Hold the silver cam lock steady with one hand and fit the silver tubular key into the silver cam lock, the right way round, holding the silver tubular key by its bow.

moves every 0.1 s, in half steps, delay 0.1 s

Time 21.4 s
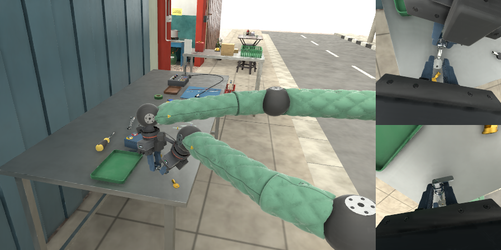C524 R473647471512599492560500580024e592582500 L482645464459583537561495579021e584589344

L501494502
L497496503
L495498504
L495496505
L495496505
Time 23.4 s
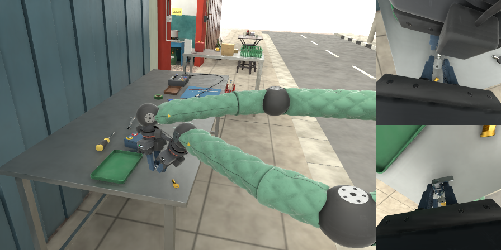C524 R472647471511599492560500580024e592581500 L479645467459584535561497579021e585589350

hold
R506496498
hold
hold
hold
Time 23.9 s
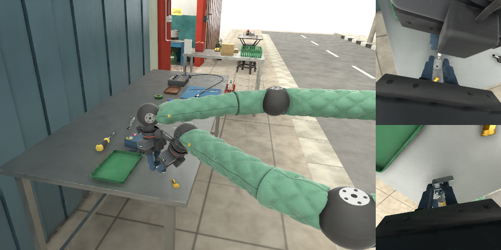C524 R473647471511599492560500580024e592581500 L479644466459584535561497579021e585589349

L501494498502498501500
L501494498504498501500
L501494498506500498500
hold
L500496500504500499500
L500496500504500499500
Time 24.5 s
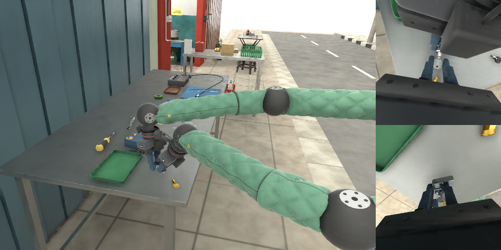C524 R473647471511599492560500580024e592581500 L479644466460583537561494579021e585590349

L501494498504500499500
L501494498
hold
hold
L501494498502498499515
hold
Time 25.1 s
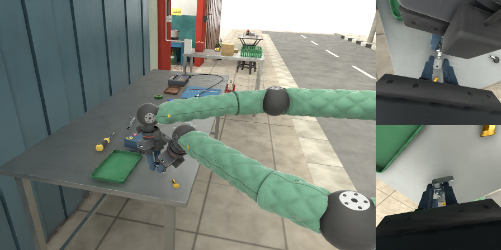C524 R472647471511599492560500580024e592581500 L479644466461583539561492579021e585591349

hold
L501496498501500502500
hold
hold
L505494496
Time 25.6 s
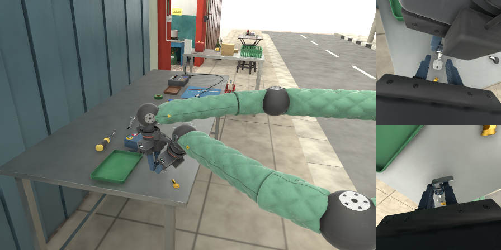C524 R473647471511599492560500580024e592582500 L479644466460583539561492579036e585591349

L509488493
L515480488
L520472482
L522466475
L525462470
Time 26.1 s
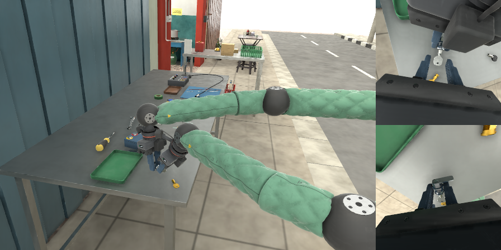C524 R473647471511599492560500580024e592582500 L481642464460583539560492579036e584590344

R506494498500496500500 L528462465
R506496498500486500500 L531460462
R506496498500472500500 L531458460e501490465
R506496498500458500500 L530456459e501488465
R505496496500450500500 L531458460e501488466
